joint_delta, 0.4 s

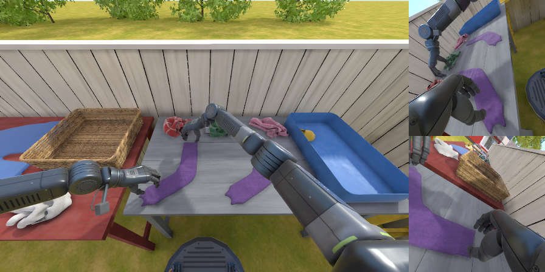R joints 68 -1 -58 39 83 -62 -53, 598 71 849, 1 9 -100, 21 97 9, 42, tips 15 19 124, 21 75 125, 4 75 126, -12 76 122, -28 78 109. L joints 94 79 -122 129 75 -26 -6, 328 220 852, 3 -6 -100, -54 84 -7, 40, tips 15 -19 125, 21 -75 126, 4 -74 125, -12 -75 121, -28 -77 109. Torso joints 293. Base. Head 0 43. Camera 95 -1 1386, 70 0 -71, 0 -100 0

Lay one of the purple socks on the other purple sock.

R501496499497499501500499t500500500i500500500m500500500r500501500l500501500 L500502499498505502493501t500500500i500500500m500500500r500500500l500500500 B500500500
